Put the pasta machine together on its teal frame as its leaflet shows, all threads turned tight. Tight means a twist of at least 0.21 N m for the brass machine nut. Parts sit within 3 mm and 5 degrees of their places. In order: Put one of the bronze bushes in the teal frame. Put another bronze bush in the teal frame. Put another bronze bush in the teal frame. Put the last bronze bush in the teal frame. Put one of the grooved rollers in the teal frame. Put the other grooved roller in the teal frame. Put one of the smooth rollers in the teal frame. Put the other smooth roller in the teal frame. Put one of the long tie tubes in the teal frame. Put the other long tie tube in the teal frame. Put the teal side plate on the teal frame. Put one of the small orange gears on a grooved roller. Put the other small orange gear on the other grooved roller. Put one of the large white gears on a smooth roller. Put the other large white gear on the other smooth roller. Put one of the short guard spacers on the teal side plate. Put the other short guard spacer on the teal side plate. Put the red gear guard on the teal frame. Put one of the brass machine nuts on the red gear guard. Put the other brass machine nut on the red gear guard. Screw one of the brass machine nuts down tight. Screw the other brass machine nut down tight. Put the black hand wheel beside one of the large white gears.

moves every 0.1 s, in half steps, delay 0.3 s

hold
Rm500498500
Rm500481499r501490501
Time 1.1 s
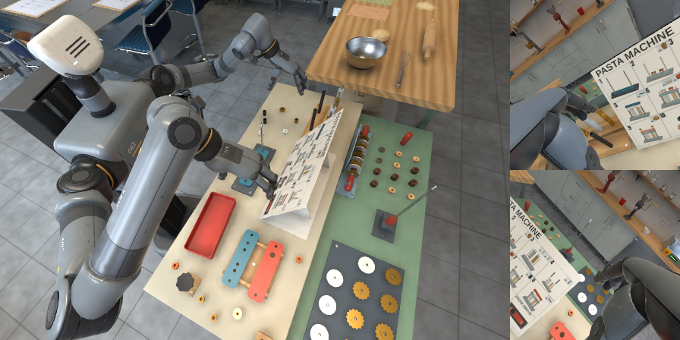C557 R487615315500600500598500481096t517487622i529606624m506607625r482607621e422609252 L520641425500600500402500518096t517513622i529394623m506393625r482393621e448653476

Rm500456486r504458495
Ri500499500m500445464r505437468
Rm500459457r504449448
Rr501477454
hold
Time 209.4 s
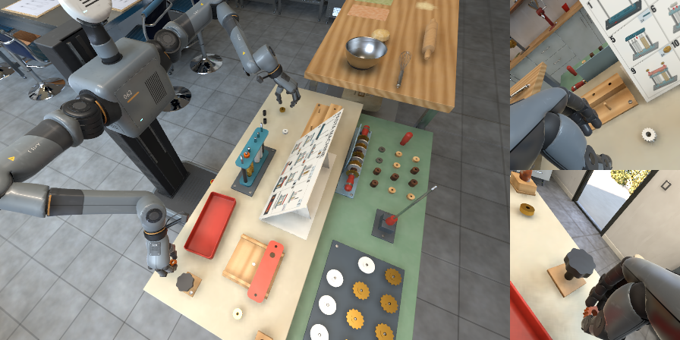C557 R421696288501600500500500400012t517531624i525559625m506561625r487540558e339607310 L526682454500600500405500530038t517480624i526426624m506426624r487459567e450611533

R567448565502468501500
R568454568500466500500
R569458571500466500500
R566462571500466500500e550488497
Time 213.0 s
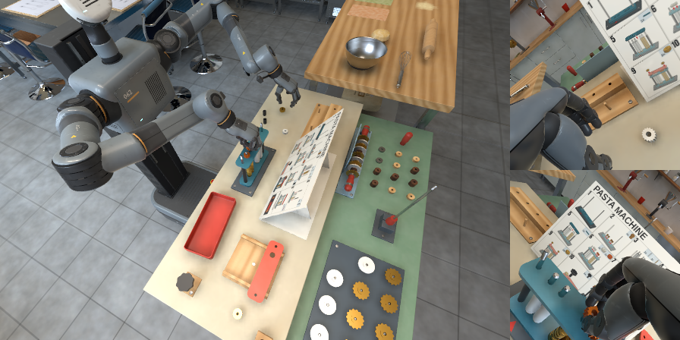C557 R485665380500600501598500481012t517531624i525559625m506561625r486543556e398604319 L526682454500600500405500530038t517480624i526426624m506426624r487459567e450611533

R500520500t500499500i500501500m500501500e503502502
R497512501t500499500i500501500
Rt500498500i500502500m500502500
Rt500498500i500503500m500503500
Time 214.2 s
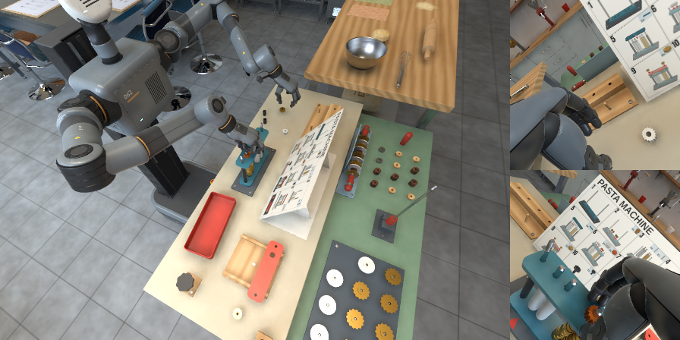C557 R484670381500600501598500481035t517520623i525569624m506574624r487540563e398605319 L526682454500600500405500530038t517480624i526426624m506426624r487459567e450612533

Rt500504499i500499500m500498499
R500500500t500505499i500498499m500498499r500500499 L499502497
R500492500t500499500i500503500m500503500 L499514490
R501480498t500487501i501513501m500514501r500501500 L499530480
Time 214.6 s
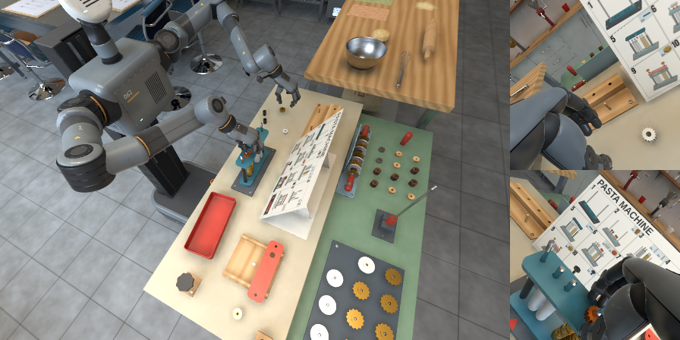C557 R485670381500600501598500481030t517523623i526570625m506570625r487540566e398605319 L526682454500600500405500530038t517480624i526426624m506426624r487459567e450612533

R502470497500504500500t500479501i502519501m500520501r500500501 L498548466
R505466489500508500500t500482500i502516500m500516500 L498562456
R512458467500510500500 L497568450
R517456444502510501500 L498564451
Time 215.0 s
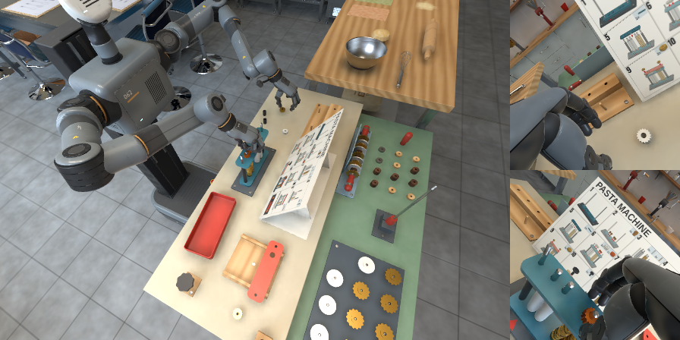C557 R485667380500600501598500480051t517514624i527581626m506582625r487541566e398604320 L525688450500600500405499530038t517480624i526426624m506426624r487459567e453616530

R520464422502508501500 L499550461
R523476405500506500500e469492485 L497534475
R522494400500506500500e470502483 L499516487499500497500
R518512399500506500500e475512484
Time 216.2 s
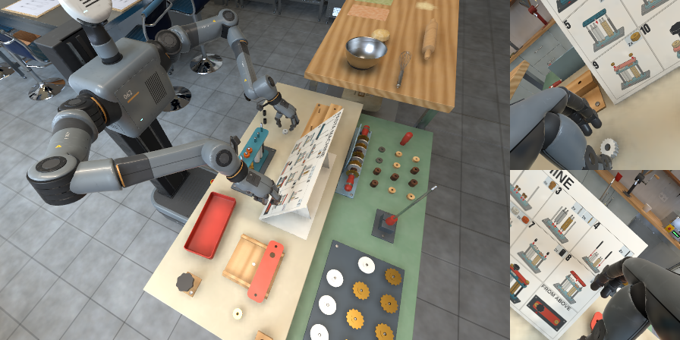C557 R495669325499600501593501464070t517504623i527590625m506590625r487540567e385607312 L525704438501600500405500530038t517480624i526426624m506426624r487459567e461628523

R512540412499506497500
R511534421499506497500e512516503
R507524438498506499500
R504516460
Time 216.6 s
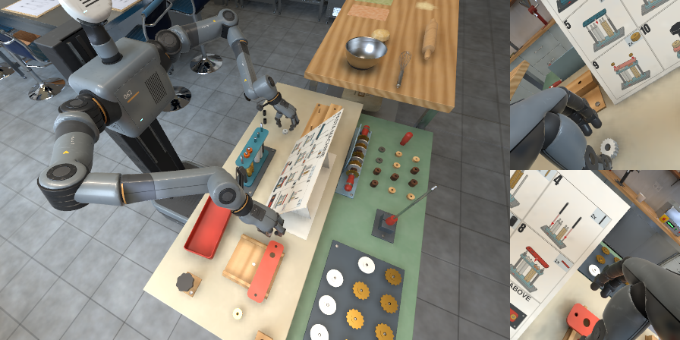C557 R498679304499600501592501460070t517504623i527590625m506590625r487540567e387613311 L525704438501600500405500530038t517480624i526426624m506426624r487459567e461628523

R503508481500502500500
R502502494
hold
hold
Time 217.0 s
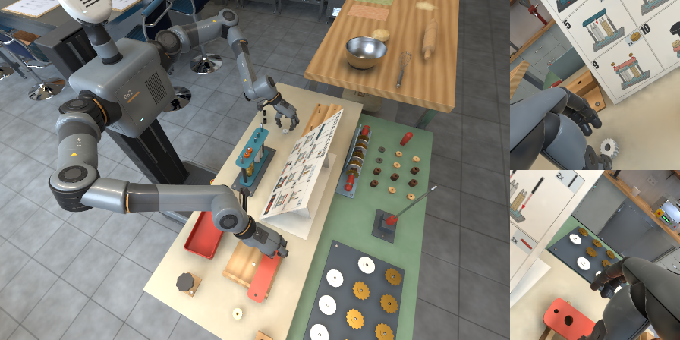C557 R499683294499600501591501458070t517504623i527590625m506590625r487540567e389615312 L525704438500600500405500530038t517480624i526426624m506426624r487459567e461628523

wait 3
L498500499
hold
hold
L500500500
hold
L503506499
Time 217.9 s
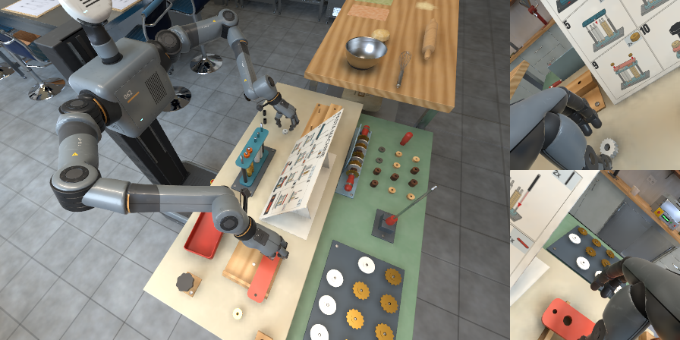C557 R499683294500600501591501458070t517504623i527590625m506590625r487540567e389615312 L525704438500600500405500530038t517480624i526426624m506426624r487459567e461628523

L503514499
L503522499502502501500t500494500i500504500m500504500
L503524499
L500522500t500494500i500504500m500504500
L500520500t500495500i500504500m500505500
L500516500t500496500i500504500
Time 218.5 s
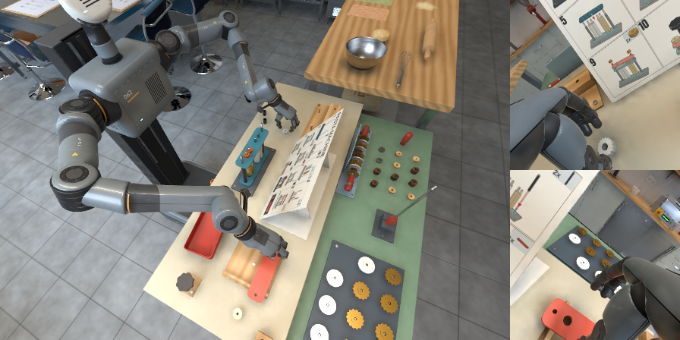C557 R499683294500600501591501457070t517504623i527590625m506590625r487540567e389615312 L526707438500600501405500531033t517477624i526428624m506428624r487459567e462630522

Lt500496500i500504500m500505500
Lt500495500i500504500m500505500
Lt500495500i500504500m500505500
Lt500500499i500502500m500499500
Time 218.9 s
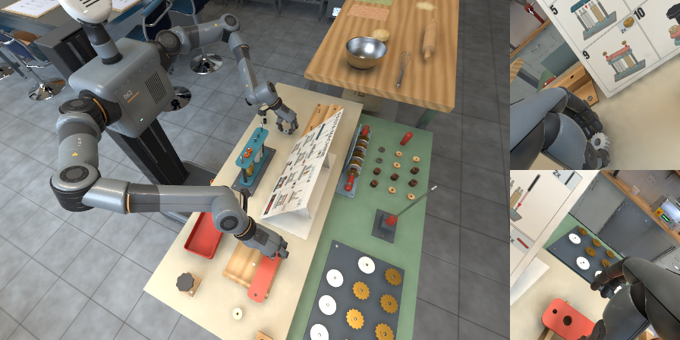C557 R499683294500600501591501457070t517504623i527590625m506590625r487540567e389615312 L526711438500600501405500531022t517471624i525433624m506434624r487459567e462632521

Lt500495498m500501499r500500499
Lt501490497i500503499m500503498r500500497
Lt501489497m500505498
Lt501492498m500504499r500500497
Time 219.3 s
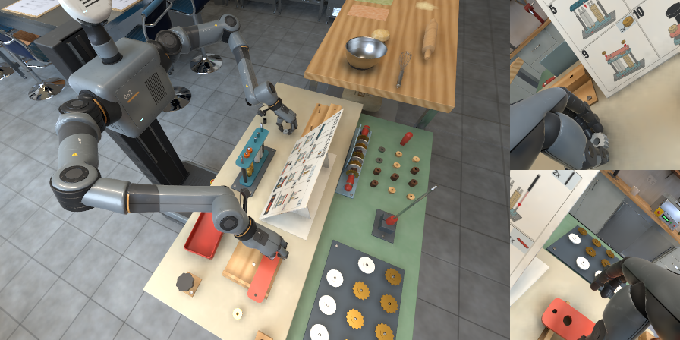C557 R499683294500600501591501457070t517504623i527590625m506590625r487540567e389615312 L526711438500600501405500531020t517471624i525435625m506435625r487459567e462632521

Lr500500497
Li500504499r500500497
L500494500m500505498r500500497
L500484500e502484501
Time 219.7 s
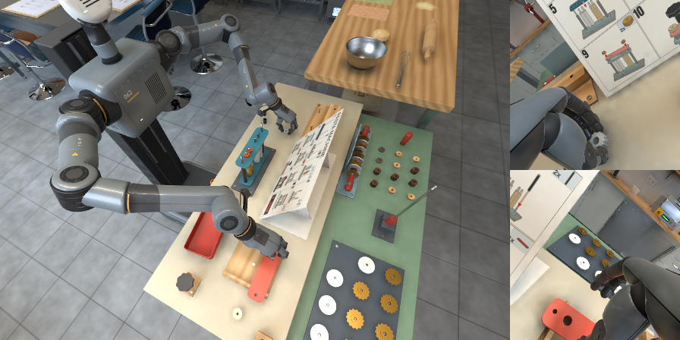C557 R499683294500600501591501457070t517504623i527590625m506590625r487540567e389615312 L526711438500600501405500531018t517469623i525434625m506435624r487459563e462632521

L498470496t500492498r500500497
L493460486500502500500
L485448471500506500500r500499497
L480434461t501491498i500504499
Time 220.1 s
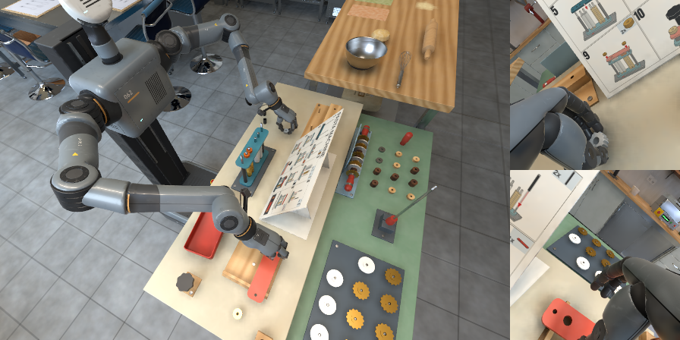C557 R499683294500600501590501457070t517504623i527590625m506590625r487540567e389616312 L526709438500600501405500531017t517469623i525435625m506436624r487459560e462630521

L477424454500504500500
L475420450
L474416448500504500500
L474416448e517472473
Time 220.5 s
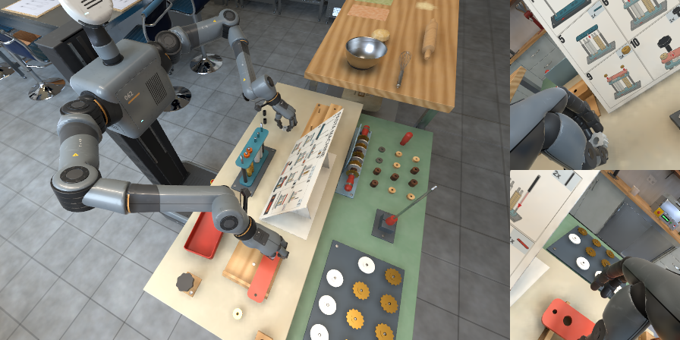C557 R499683294500600501591501457070t517504623i527590625m506590625r487540567e389616312 L522696431500600501406500534017t517469623i525435625m506436624r487458557e463626520

L473416447502504501500e519468471
L471418445500504500500
L468424446499504502500
L470424447500506500500
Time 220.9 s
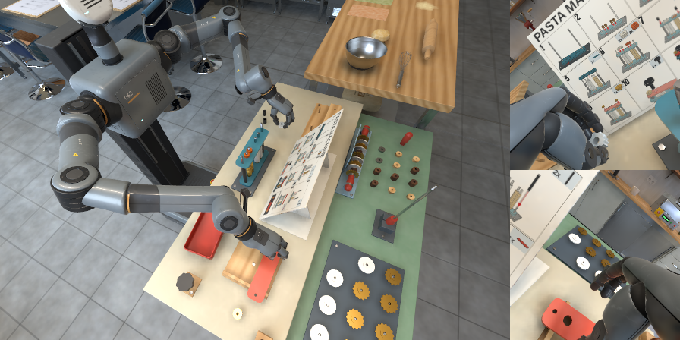C557 R499683294500600501591501458070t517504623i527590625m506590625r487540567e389615312 L517678419500600500407500536017t517469624i525435625m506436624r487458557e467620515

L465434451502506501500
L463446454500508500500
L457466460500512500500
L450494467500514500500
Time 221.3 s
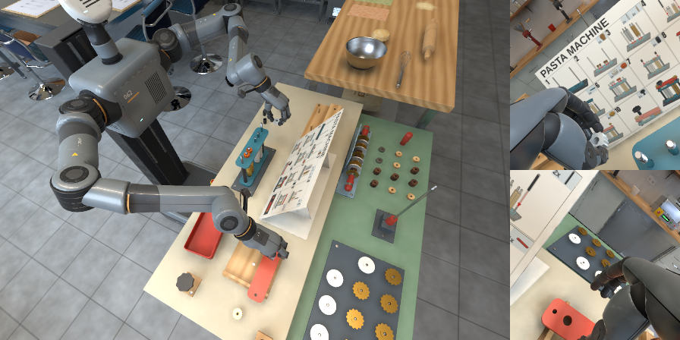C557 R499683294500600501591501457070t517504623i527590625m506590625r487540567e389615312 L510661407500600500408500540017t517469624i525435625m506436624r487458557e471616507

L449516476499516502500
L454528487499516502500
L465530492500512500500e501508503
L482528495500506500500e500502500
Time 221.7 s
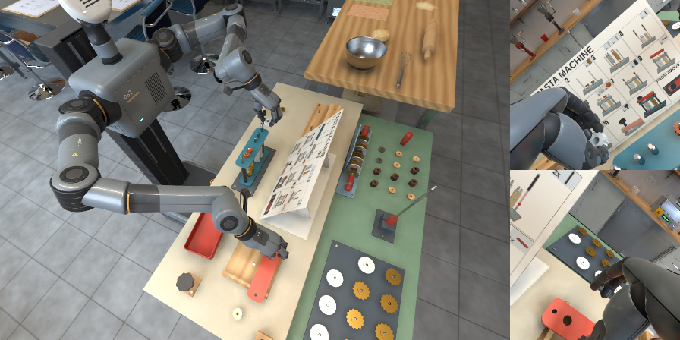C557 R499683294500600501591501457070t517504623i527590625m506590625r487540567e389615312 L500656399500600500412500548017t517469624i525435625m506436624r487458557e472616503

L492520497e500502500
Le501508503
hold
hold
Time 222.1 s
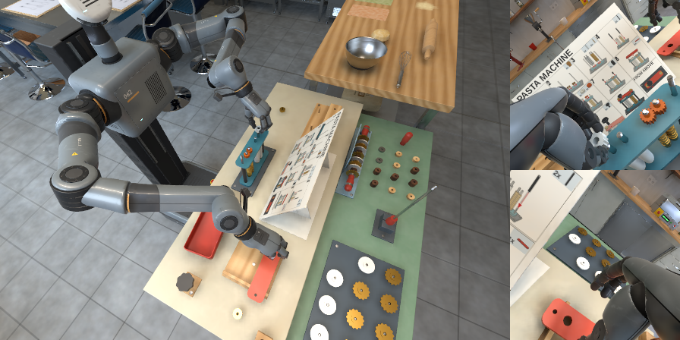C557 R499683294500600501591501457070t517504623i527590625m506590625r487540567e389615312 L493663397500600500416500554017t517469624i525435625m506436624r487458557e473617503

hold
L500504500
L500510500
L500510500
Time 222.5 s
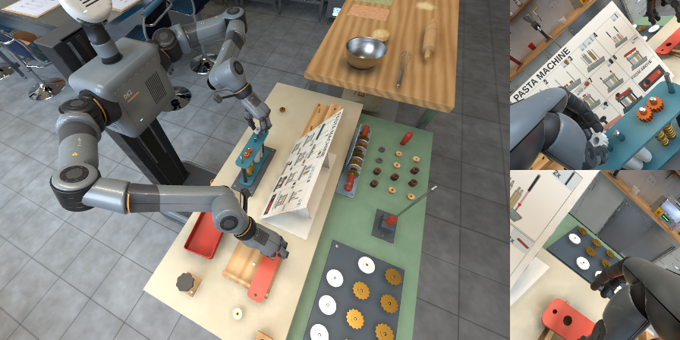C557 R499683294500600501591501457070t517504623i527590625m506590625r487540567e389615312 L493663397500600500416500554017t517469624i525435625m506436624r487458557e473618503

L500508500
hold
L500502500
hold
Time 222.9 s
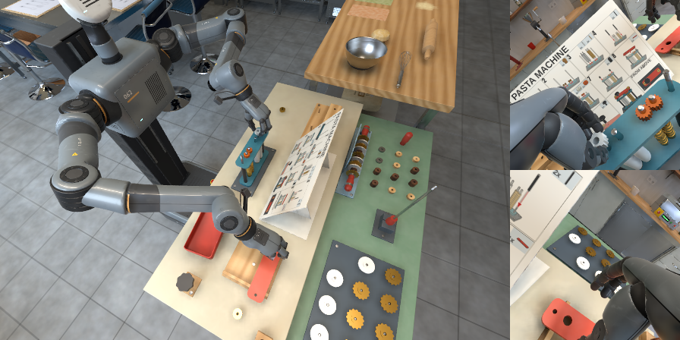C557 R499683294500600501591501457070t517504623i527590625m506590625r487540567e389615312 L493665397500600500416500554017t517469624i525435625m506436624r487458557e473619503

hold
L499512502
L499524502t500494499m500504499r500499500
L500526500t500498500i500501500m500501500
L500520500t500501500i500499500m500499500r500501500
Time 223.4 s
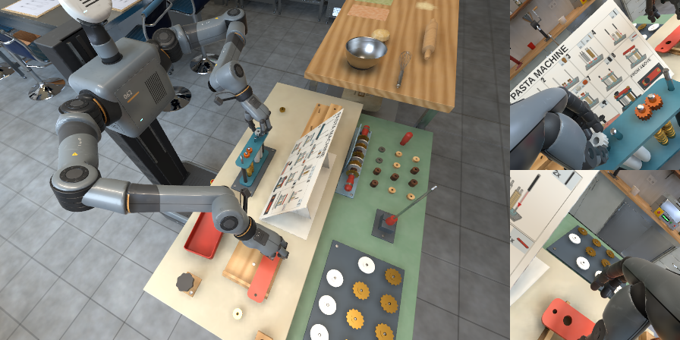C557 R499683294500600501591501457070t517504623i527590625m506590625r487540567e389615312 L493666397500600500416500554017t517469624i525435625m506436624r487458557e473619503

L500510500i500498500m500499500r500501500
Lt500501500i500498500m500498500
Lt500502500i500497500m500497500
Lt500507500i501495500m500494500r500500502
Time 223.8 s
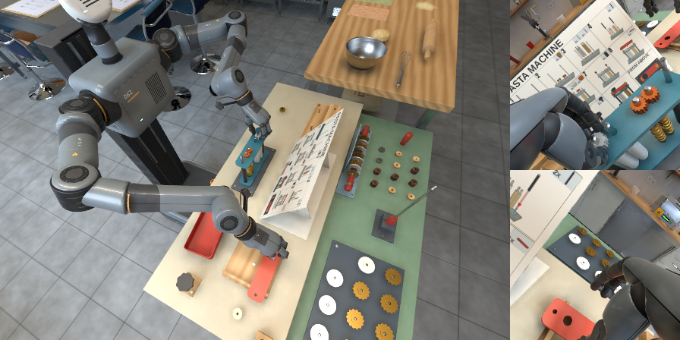C557 R499683294500600501591501457070t517504623i527590625m506590625r487540567e389615312 L493670397500600500416500554020t517471624i525434625m506434625r487458557e473622503

Lt500510500i500495500m500494500r500501505
Lt500510500i500495500m500497500r500501505
Lm500499500r500501506
Lt500501500i500497500r500500503
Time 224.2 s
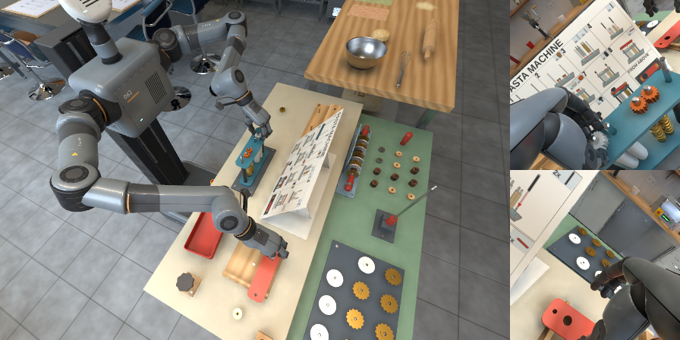C557 R499683294500600501591501457070t517504623i527590625m506590625r487540567e389615312 L493670397500600500416500554030t517475624i526429625m506429625r487459559e473622503

Lt500498500i500499500r500500503
Li500502500r500500503
Lr500500504
Lr500500504
L500502500t500501500i500499500m500498500r500500505
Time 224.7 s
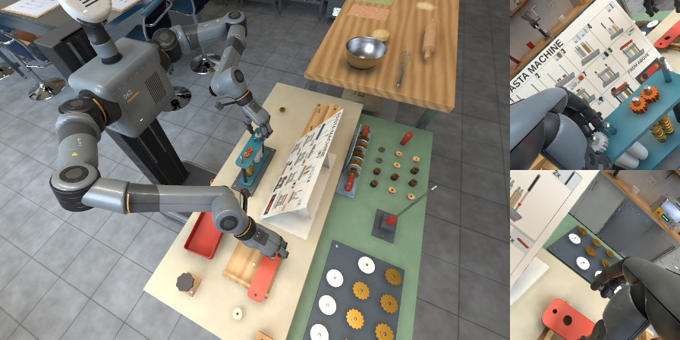C557 R499683294500600501591501457070t517504623i527590625m506590625r487540567e389615312 L493670397500600500416500554036t517479624i526426625m506428625r487460564e473621503

L500490500
L502474501499502502500r500499504
L506454509500506500500t500501500r500499500
L511444519500508500500r500500498e488466523
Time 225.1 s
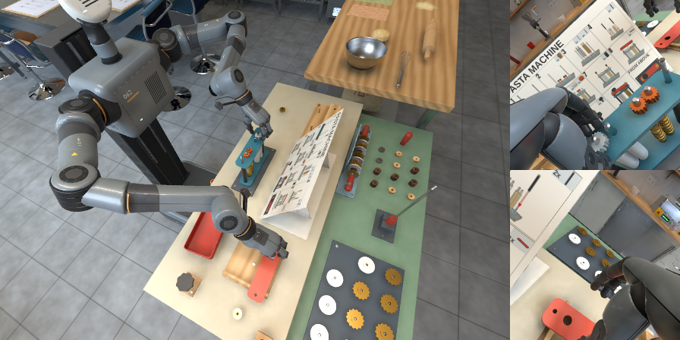C557 R499683294500600501591501457070t517504623i527590625m506590625r487540567e389615312 L493669398500600501416500554036t517480624i526427625m506427625r487460568e473621503

L525460542500510500500e476468544
L537484564500512500500
L536516573500514500500r500500499
L528540571500514500500
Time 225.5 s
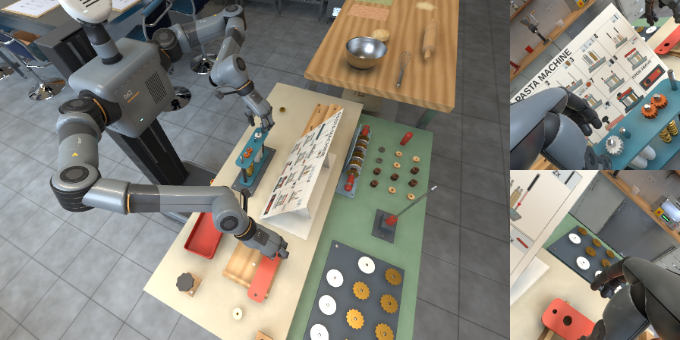C557 R499683294500600501591501457070t517504623i527590625m506590625r487540567e389615312 L496660402500600501419500559038t517480624i526426625m506426625r487460568e470615508

L514562564500514500500
L500576555500516500500
L490582548500516500500
L484584542500514500500
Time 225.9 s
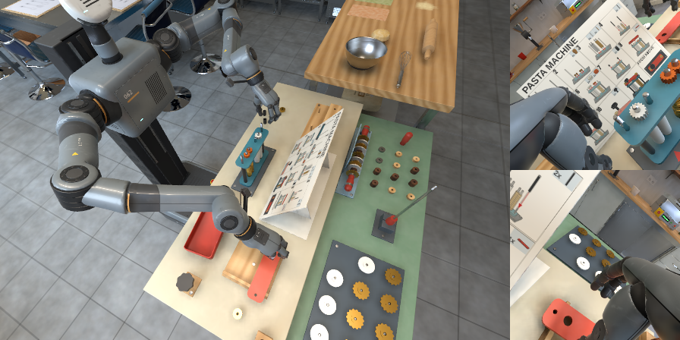C557 R500683294500600501591501458070t517504623i527590625m506590625r487540567e389615312 L502668418500600501426500567038t517480624i526426625m506426625r487460567e461615522

L483588541500514500500
L482588538500514500500
L483582537499514502500
L487570532499514502500
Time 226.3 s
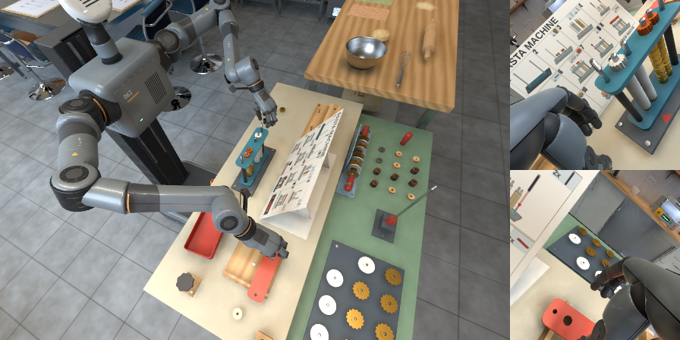C557 R499683294500600501591501458070t517504623i527590625m506590625r487540567e389615312 L499686428500600501434500576038t517480624i526426625m506426625r487460567e455617529

L491554525500510500500
L494536517500506500500e497502501
L496518507
hold
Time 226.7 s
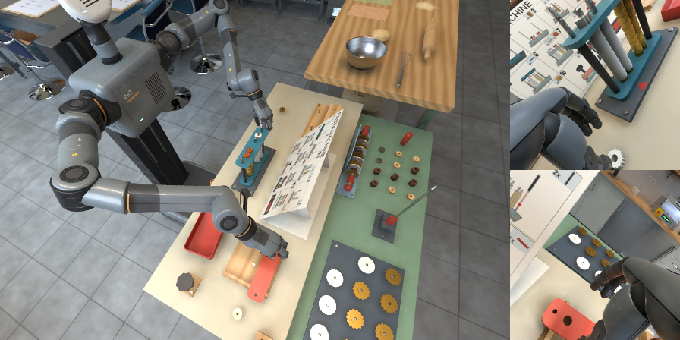C557 R499683294500600501591501457070t517504623i527590625m506590625r487540567e389615312 L496702435500600500442500582038t517480624i526426625m506426625r487460567e452620532

L500500500500500500500
hold
L500500500
L500508500
L498518499t500497500i500503500m500503500
